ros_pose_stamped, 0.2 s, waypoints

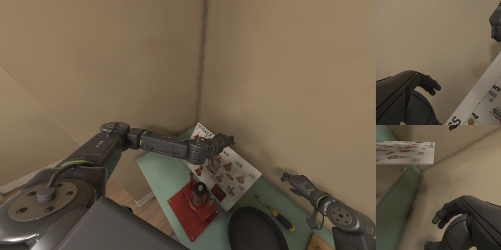R 502 -278 229, 42 -4 -91, 65 72 26, 29, tips 12 19 104, 20 60 105, 5 60 105, -9 33 55, -18 33 50. L 502 23 330, 46 -12 -88, -71 54 -45, 69, tips 13 2 105, 20 -80 106, 5 -80 105, -8 -34 55, -18 -33 50. Base. Camera 131 39 802, 65 29 -70, 41 -91 0
right_pose: {position: {x: 0.5020, y: -0.2781, z: 0.2290}, orientation: {x: 0.372, y: 0.903, z: 0.060, w: 0.206}}
right_gripper: {position: 0.0288}
right_thumb: {thumb_x: 0.0124, thumb_y: 0.0187, thumb_z: 0.1044}
right_index: {index_x: 0.0198, index_y: 0.0598, index_z: 0.1051}
right_middle: {middle_x: 0.0054, middle_y: 0.0602, middle_z: 0.1048}
right_ring: {ring_x: -0.0086, ring_y: 0.0335, ring_z: 0.0553}
right_little: {little_x: -0.0181, little_y: 0.0331, little_z: 0.0501}
left_pose: {position: {x: 0.5024, y: 0.0234, z: 0.3304}, orientation: {x: -0.448, y: 0.859, z: -0.166, w: 0.181}}
left_gripper: {position: 0.0694}
left_thumb: {thumb_x: 0.0130, thumb_y: 0.0017, thumb_z: 0.1046}
left_index: {index_x: 0.0202, index_y: -0.0803, index_z: 0.1056}
left_middle: {middle_x: 0.0048, middle_y: -0.0802, middle_z: 0.1053}
left_ring: {ring_x: -0.0079, ring_y: -0.0342, ring_z: 0.0553}
left_little: {little_x: -0.0181, little_y: -0.0332, little_z: 0.0497}
base: {forward: 0.0000, left: 0.0000, turn_left: 0.000}

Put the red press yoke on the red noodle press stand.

right_pose: {position: {x: 0.5012, y: -0.2801, z: 0.2289}, orientation: {x: 0.372, y: 0.903, z: 0.061, w: 0.206}}
right_gripper: {position: 0.0284}
right_thumb: {thumb_x: 0.0123, thumb_y: 0.0188, thumb_z: 0.1044}
right_index: {index_x: 0.0198, index_y: 0.0590, index_z: 0.1051}
right_ring: {ring_x: -0.0086, ring_y: 0.0334, ring_z: 0.0550}
right_little: {little_x: -0.0179, little_y: 0.0331, little_z: 0.0502}
left_pose: {position: {x: 0.5015, y: 0.0213, z: 0.3308}, orientation: {x: -0.448, y: 0.859, z: -0.165, w: 0.182}}
left_gripper: {position: 0.0695}
left_thumb: {thumb_x: 0.0131, thumb_y: 0.0016, thumb_z: 0.1046}
left_index: {index_x: 0.0202, index_y: -0.0802, index_z: 0.1056}
left_middle: {middle_x: 0.0048, middle_y: -0.0809, middle_z: 0.1053}
left_ring: {ring_x: -0.0079, ring_y: -0.0343, ring_z: 0.0553}
left_little: {little_x: -0.0179, little_y: -0.0332, little_z: 0.0490}
base: {forward: -0.0195, left: -0.0353, turn_left: 0.001}
